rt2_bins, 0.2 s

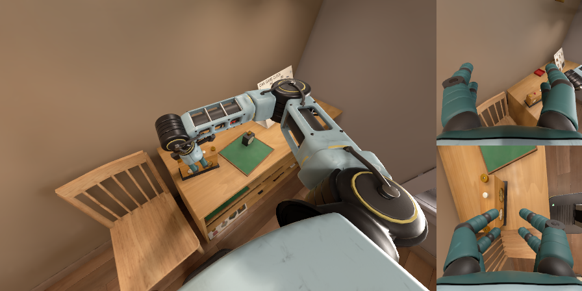R 429 -158 230, 20 -31 -93, -96 11 -24, 32, tips 19 -24 131, 19 24 131, -19 24 131, -19 -24 131. L 436 198 561, 79 -60 -14, -61 -79 -1, 112, tips 19 66 131, 19 -66 131, -19 -66 131, -19 66 131. Base. Head -33 48. Camera 119 -42 672, 55 -37 -75, -55 -83 0

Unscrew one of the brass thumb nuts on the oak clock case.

0 129 123 126 123 126 123 183 128 128 128 128 128 128 128 128 128 128 128 128 128 128 128 128 128 128 0 128 128 128 128 128 128 128 128 128 128 128 128 128 128 128 128 128
